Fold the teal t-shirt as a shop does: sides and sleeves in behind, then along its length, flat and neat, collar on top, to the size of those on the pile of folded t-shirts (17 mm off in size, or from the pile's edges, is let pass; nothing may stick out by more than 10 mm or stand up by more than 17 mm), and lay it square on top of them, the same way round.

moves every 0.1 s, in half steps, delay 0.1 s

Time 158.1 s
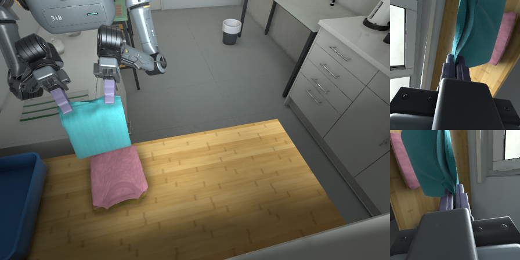C550 R410617368549555432519418446008e329648435 L437618378503555417481582554006e459647479

hold
hold
hold
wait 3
R501502506502498500500 L501502506
R501504513 L501504515500498500500
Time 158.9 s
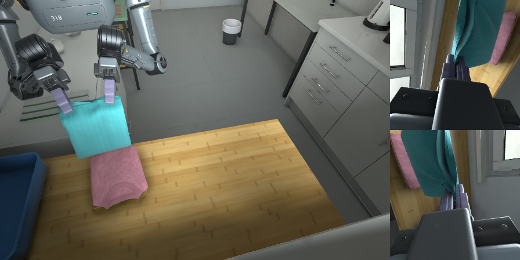C550 R410617369549555432519418446008e329648435 L438618378503555417481582554006e459647479

R502506517 L500506516
R501506515 L501504515
R499506512 L499506514
R501508515 L501510515502500500500
R501510515 L501510515
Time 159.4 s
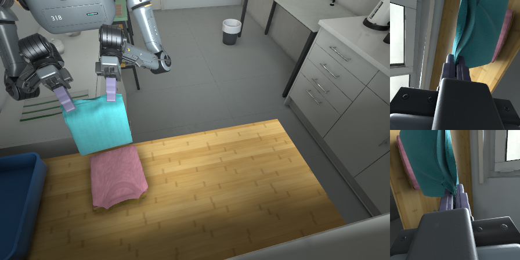C550 R410619372549556433520418446008e326648434 L438619382504555417480582554006e465647482

R501512513 L501512513
R501514513502498500500 L502516511
R500518510 L500518510502500500500
R500520508504500501500 L500520508504500501500
R501522504508500502500 L501522504508500502500
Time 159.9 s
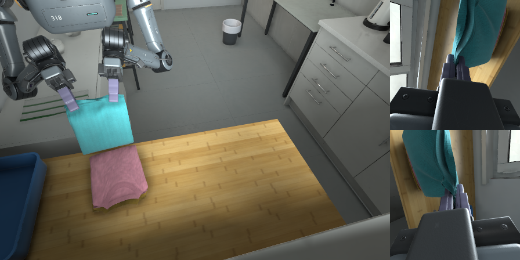C550 R410623376550556434520418446008e323649436 L438623386504556417480582554006e466648486

R501520494509500504500 L503520495509500504500
R505516487511500505500 L507516487511500505500
R507510479513500505500 L507512479511500505500
R510506475511500505500 L510506475512500503500
R510504475509500504500 L510502475512500503500
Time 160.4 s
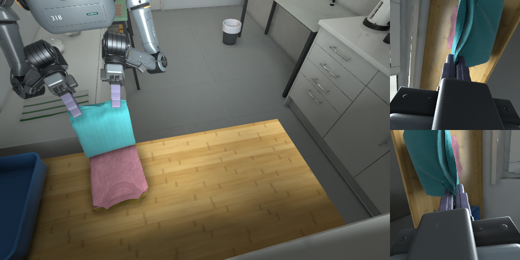C550 R411627374548564439523424438008e330650440 L439628384502563422478576561006e458650485

R508504475509500504500 L508500475509500504500
R508502475508502502500 L508502475507500504500
R508502475508502502500 L510504475508500502500
R509504477507500504500 L509504477508500502500
R509504479507500504500 L509504477507498504500
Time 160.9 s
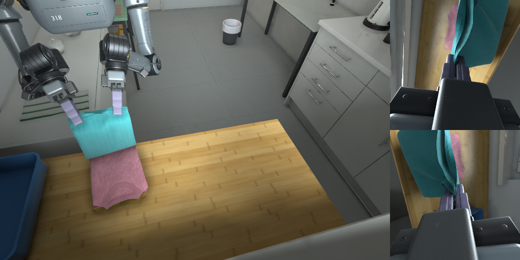C550 R414628367546570445524430432008e340649439 L441628377500570428476569568006e452648477

R507504479508500502500 L506504481507500504500
R506504481508500502500 L506504481506500501500
R508504483507500504500 L506506483506500501500
R505506485505500503500 L505506485505500503500
R503506486506500501500 L503504484505500503500
